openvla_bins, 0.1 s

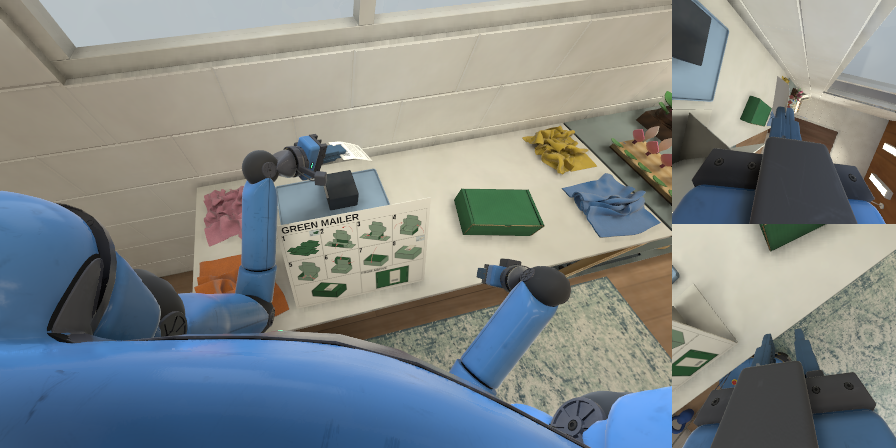R 421 140 717, 10 10 99, 97 20 -12, 30. L 7 -188 676, 74 -33 59, 29 -64 -71, 0. Base. Head 13 60. Camera 836, 0 -50 -87

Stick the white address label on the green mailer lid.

128 128 128 128 128 128 83 144 133 124 129 122 119 1 128 128 128 128 128
